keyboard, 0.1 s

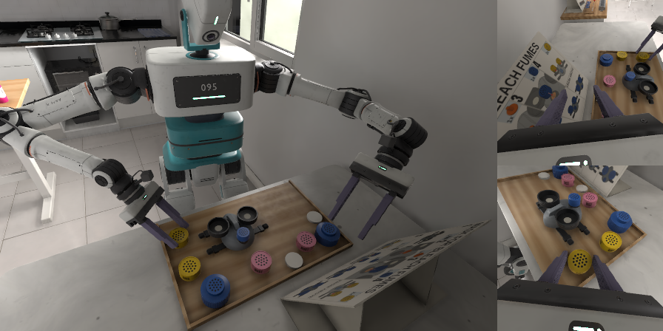R -176 634 486, 65 74 -16, -24 0 -97, 63. L 259 464 399, -52 69 -50, -70 0 72, 66. Base. Camera 673, 3 60 80, 100 -5 0

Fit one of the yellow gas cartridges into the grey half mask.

R> x46
